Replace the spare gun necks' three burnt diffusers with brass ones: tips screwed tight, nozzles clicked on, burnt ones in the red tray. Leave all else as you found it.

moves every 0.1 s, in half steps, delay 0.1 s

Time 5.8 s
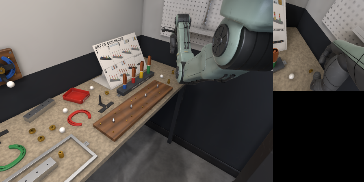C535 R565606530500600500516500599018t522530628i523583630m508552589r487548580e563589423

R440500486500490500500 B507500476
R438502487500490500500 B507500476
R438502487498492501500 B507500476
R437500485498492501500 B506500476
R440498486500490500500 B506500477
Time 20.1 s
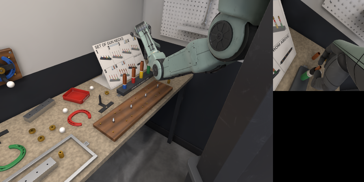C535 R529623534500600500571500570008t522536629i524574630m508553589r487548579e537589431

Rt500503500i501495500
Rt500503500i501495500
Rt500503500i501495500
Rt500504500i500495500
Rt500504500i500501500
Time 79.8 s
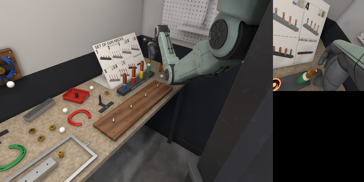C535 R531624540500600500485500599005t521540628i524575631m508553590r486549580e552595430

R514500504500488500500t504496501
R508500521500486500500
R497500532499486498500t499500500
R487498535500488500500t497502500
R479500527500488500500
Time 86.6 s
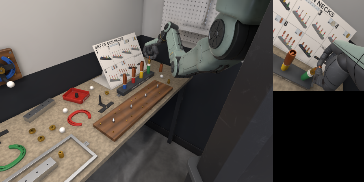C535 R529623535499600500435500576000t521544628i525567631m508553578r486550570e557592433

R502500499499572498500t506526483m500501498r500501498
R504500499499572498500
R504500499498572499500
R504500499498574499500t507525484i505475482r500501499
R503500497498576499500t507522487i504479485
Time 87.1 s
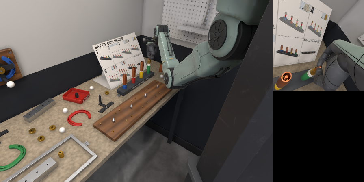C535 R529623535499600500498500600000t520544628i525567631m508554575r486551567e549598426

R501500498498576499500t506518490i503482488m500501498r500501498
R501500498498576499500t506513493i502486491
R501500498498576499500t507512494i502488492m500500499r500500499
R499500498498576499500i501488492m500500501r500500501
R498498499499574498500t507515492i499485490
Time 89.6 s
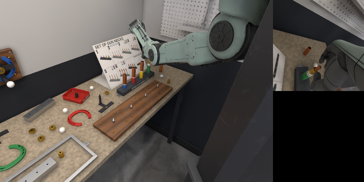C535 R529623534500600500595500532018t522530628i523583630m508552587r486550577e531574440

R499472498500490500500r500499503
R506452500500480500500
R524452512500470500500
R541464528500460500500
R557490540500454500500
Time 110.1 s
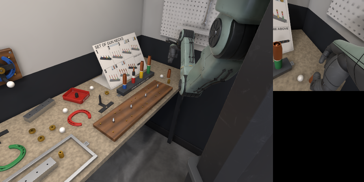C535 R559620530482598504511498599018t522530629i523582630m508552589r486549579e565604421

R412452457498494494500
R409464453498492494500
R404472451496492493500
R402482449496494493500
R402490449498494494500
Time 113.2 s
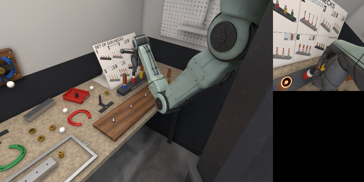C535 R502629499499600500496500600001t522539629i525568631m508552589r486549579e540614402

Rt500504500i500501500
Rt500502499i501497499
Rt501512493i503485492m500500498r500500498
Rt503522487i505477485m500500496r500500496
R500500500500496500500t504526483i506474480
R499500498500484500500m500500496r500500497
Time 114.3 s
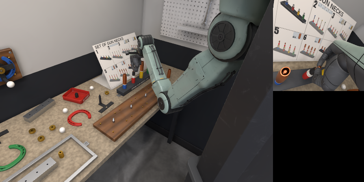C535 R502629500500600501462500592000t525543628i525566631m508552580r486549572e545613405

R498502501498426501500i506475481m500500497r500501497
R498502499498426501500t500524485i506475482m500501498r500501497
R498502499498426501500t500526483i506473479m500501498r500501498
R498502499498426501500m500502499r500501499
R498502499500426500500
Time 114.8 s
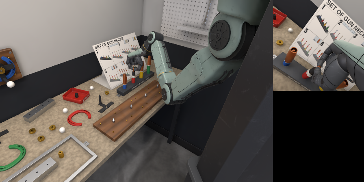C535 R501629500500600500411500546000t525543628i525566631m508553576r486551568e549606416

R498502499500426500500
R499502498498428499500
R499502498498428499500
R499502498499426498500
R499502498499438498500
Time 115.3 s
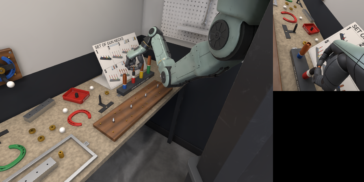C535 R500629500499600500401499484000t524543628i525566631m508554576r486551568e547595429

R499502498499468498500
hold
hold
R500500500500500500500
hold
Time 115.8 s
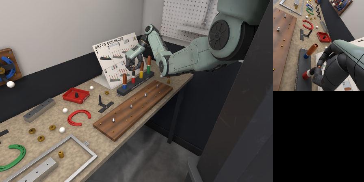C535 R500629500499600499410499457000t523543628i525566631m508554576r486551568e545587436

hold
hold
Rt502525484i506474480
Rt501513494i503486492
Rt500499500i500499500
R500500500i501500500
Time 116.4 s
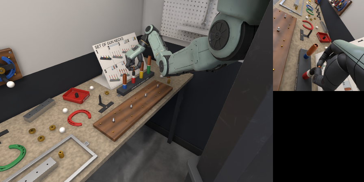C535 R500628500499600499410499457000t523543629i525566631m509554576r486551568e545586436

Ri500501500
Rt500500499i500501500
Rt500499500i500502500
Rt500495499i500506499m500500501r500499501
Rt499493500i499509499m500499506r500498506
Rt499495500i499506499m500498509r500497508
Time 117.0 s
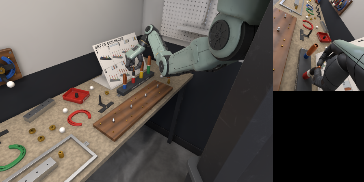C535 R500629500499600499410499457003t523540628i525570632m508554576r486551568e545587436

Rt499499501i499502500m500498509r500498508
R502504491500504500500t500503500m499500507r500499506
R502510479501508498500t500503500i500499500m499500505r500500504
R498510471501510498500
R490504472500512500500
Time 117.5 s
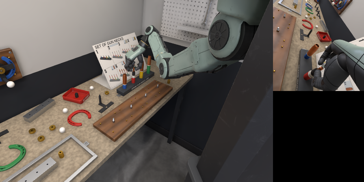C535 R501630498500600500409500459007t522537629i524575631m508553588r486548578e545590433

R479502479500512500500r500500501
R471502486500512500500
R464500492498512501500
R464500498498510501500
R472500512500510500500
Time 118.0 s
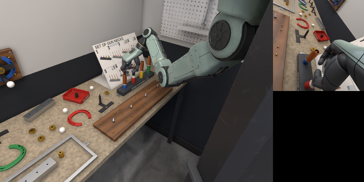C535 R493630492500600500404500471006t523538629i524575631m508552589r486548580e543596427

R483500528501512502500
R496500530501512502500
R508500527502510499500t494501500
R515502523500508500500t492500500
R521502521500508500500t490499501
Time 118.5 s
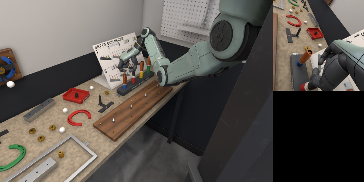C535 R491630496500600500402500483004t530540628i524575631m508552589r486548580e543596427

R524502518500508500500t489498501
R523500514498508501500t488499500
R520500511498508501500t487497500
R518500505500508500500t487496500
R512500499500510500500t488496500
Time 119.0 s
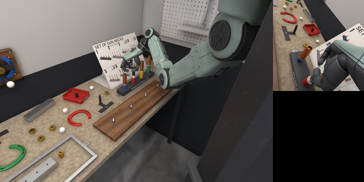C535 R496630497500600500400500492004t525541628i524575631m508552589r486548580e546598425

R505500490498510501500t490496500
R491500490498510501500t492496500
R474500497500510500500t496497500
R464500506500510500500t499499500
R464500513500510500500t501501500
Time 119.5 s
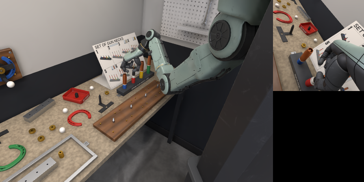C535 R495630495500600500400500503009t515535629i524575631m508552589r486548580e546602421

R476500526500510500500t502502499
R492500536500510500500t501503499
R502500535500510500500t499504498
R509502524500510500500t495506498
R518502518500508500500t493507497
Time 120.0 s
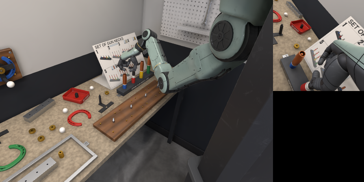C535 R491630499500600500401500515011t526533630i524575631m508552589r486548580e544601422

R523502514500506500500t491507497
R524502510498508501500t490505498
R526502509498508501500t489502499
R525502507500508500500t489499500
R523500502500510500500t489497501
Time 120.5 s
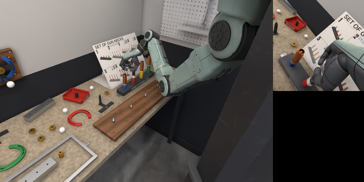C535 R495630499500600500403500526001t525544627i524575631m508552589r486548580e546605418

R515500496498510501500t489495501
R502500491498510501500t491493501
R484500496498508501500t493493501
R473500506498510501500t496494501
R470500517500510500500t499496501
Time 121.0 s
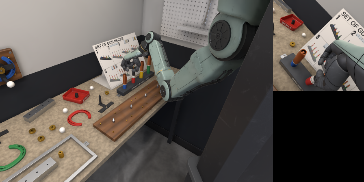C535 R495630497500600500406500535006t516539627i524575631m508552589r486548580e546607415

R472500525500510500500t501499501
R486500531500510500500t502501500
R504500536500510500500t501503499
R515500531500510500500t499505498
R520502519500510500500t495506497
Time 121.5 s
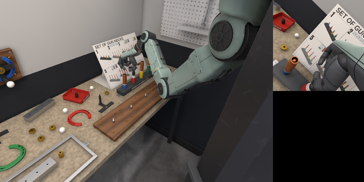C535 R490630501500600500411500545012t525533630i524575631m508552589r486548580e543605417

R524502512500510500500t493506497
R527502507500508500500t492505498
R528502502500508500500t491503499
R527500500498508501500t490501499
R527500499498508501500t489498500
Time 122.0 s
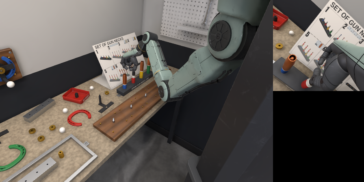C535 R494630502500600501417500555004t526541627i524575631m508552589r486548580e545607414

R523500493500510500500t489497500
R512500492500510500500t490496500
R497500490499510502500t491495501
R485500500499510502500t493495501
R477500515498510501500t497496501
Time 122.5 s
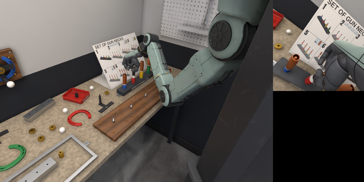C535 R496630499500600500423500564004t518540627i524575631m508552589r486548580e546611410

R477500528500510500500
R481500535500510500500t501500499
R497500534500510500500t502501499
R516500533500510500500t501502499
R522500527500508500500
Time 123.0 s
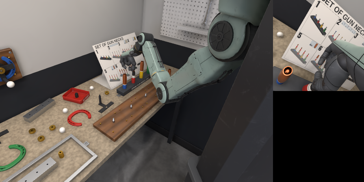C535 R491630505500600500431500572011t523534629i524575631m508552589r486548580e542608413

R518502520
Rt492503499
R510502514t491504498
R510502514t489504498
R515502510498498501500t488505498
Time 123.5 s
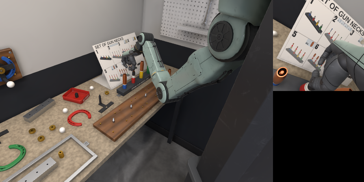C535 R492630506500600500434500575011t527534629i524575631m508552589r486548580e542608413

R523502506498504501500t487505498
R527502500498506501500t487505498
R529502498499506502500t487505498
R528502496499506502500t488503498
R529502494498508501500
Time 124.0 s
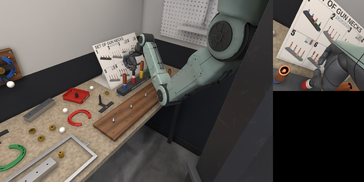C535 R495630504500600501439500580005t525539627i524575631m508552589r486548580e543610410

R527500492498508501500t488498499
R520500490498508501500
R510500491498508501500t489495500
R496500495499508502500t491494501
R490500507499510502500
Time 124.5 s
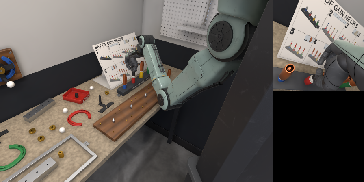C535 R496630501500600500448500586003t518541626i524575631m508552589r486548580e543612406

R488500522498510501500t496496501
R489500534500510500500t499498500
R495500539500510500500t501501499
R510500535500510500500t502501499
R528500525500510500500t501501500
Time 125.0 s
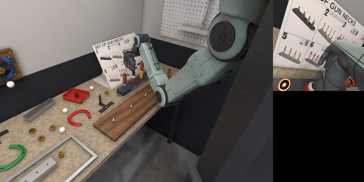C535 R493630506500600500457501590010t517535628i524575631m508552589r486548580e540609410

R535500515500510500500t499502499
R532502503500510500500
R529502494501510502500t493503499
R528502488501510502500
R525502485498508501500t492502499
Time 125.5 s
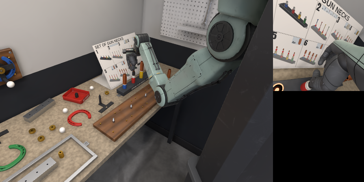C535 R496630507500600500468500595009t526536628i524575631m508552589r486548580e541610408

R522502483498508501500t490499500
R518502484498508501500
R512502484500508500500t490497500
R511502482500510500500t490497500
R515502479499510502500t492496500
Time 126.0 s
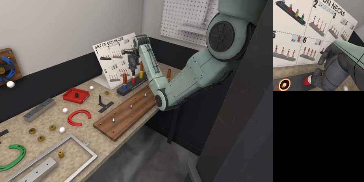C535 R498630503501600501478500597004t523540627i524575631m508552589r486548580e541612405

R520496484499510502500
R524486491500510500500
R517486495498522501500t501500501
R505494496498542501500t505501502
R497500497499552498500t506502502
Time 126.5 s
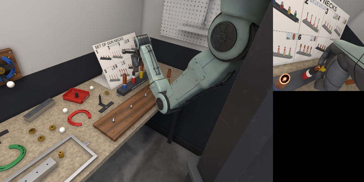C535 R503628500499600500492500600008t516536627i524575631m508552589r486548580e541614402

R497502497499554498500
R499500498500556500500
R502500499500556500500t501500500
R502500499499542498500
hold
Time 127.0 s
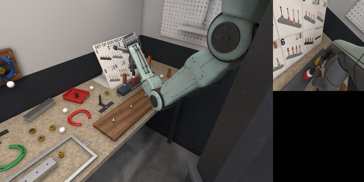C535 R502628499499600500543500591006t522538629i524575631m508552589r486548580e533610404

hold
hold
R500498500500500500500
R500500500t500503500i500496500
Rt500504500i500495500
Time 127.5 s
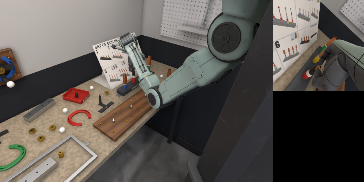C535 R502628499500600500550500587006t522538629i524575631m508552589r486548580e532609405

R500500500t500504500i500495500
Rt500503500i501494500
Rt500498500i501494500
Ri501494500
Rt500501499i500499499
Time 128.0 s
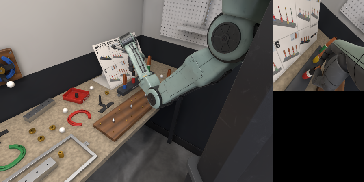C535 R502628499500600500550500587000t522541629i525567632m508552589r486548580e532609405

Rt501505498i501497497m500500498r500500498
Rt501508497i501495496m500500496r500500496
Ri501494496
R500498500500482500500t501507497i501493496m500500496r500500496
R501498502500452500500m500500496r500500497
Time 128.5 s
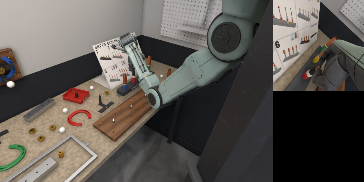C535 R502628499500600500548500588000t522542628i525567630m508552585r486548576e533610405

R501498502500434500500r500500497
R501498502500432500500m500500496r500501497
R501500502501432502500
R499500502501430502500m500500496r500501497
R498498501501430502500
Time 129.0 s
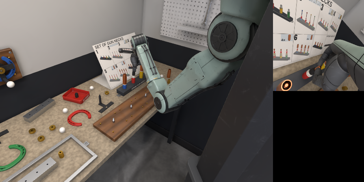C535 R502628499500600500495500600000t523542628i525566630m508553580r486549572e540613402

R498498501500430500500i501493497m500501497r500501497
R498500501500430500500
R500500500498432501500
R501500502498432501500m500501499r500502499
R500500500499430502500
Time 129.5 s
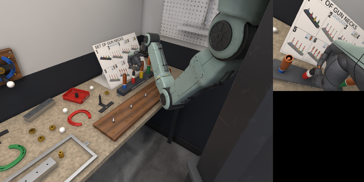C535 R501628500501600500429500571000t522543628i525566631m508553576r486550568e548610410

R500500500499430502500
R500500500498432501500
R500498500498450499500
R502496499498478501500
R501492498
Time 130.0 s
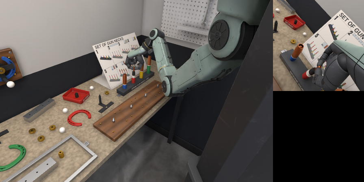C535 R501628500500600500403500524000t522543628i525566631m508554576r486552568e549603420

R501486498500500500500
R502476501
R509468504499502498500
R530468510499506498500
R559478516498508501500
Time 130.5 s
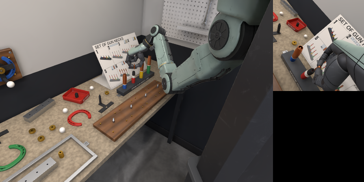C535 R503622501500600500403500523000t522543628i525566631m508554576r486552568e550601423

R585492521498508501500
R599504525500508500500
R603516531500510500500
R597526534500510500500
R586538538500512500500
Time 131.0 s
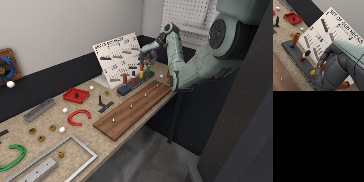C535 R525621507500600500405500530000t522543628i525566631m508554576r486552568e559601425

R574552539499512498500
R561568538501512498500
R545580535502514499500
R529584527502512499500
R514578519501510498500
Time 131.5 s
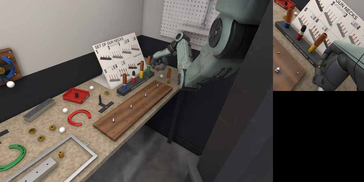C535 R544640518499600499409500542000t522543628i525566631m508554576r486552568e568599426

R506564513501508498500
R502548508502506499500
R499530504
hold
hold
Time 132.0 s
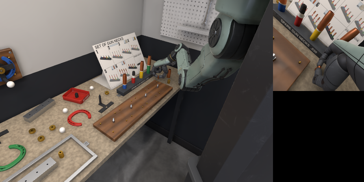C535 R546653521500600499412500547000t522543628i525566631m508554576r486552568e569600426

R499500498
hold
R500502500
R500512500502500508500
R500520500504500513500
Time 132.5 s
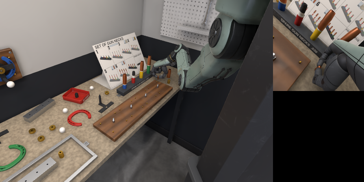C535 R546654521499600500412499547000t522543628i525566631m508554576r486552568e569600425

R500518500
R500508500t500506497
hold
hold
R498502501t500504498i501495497
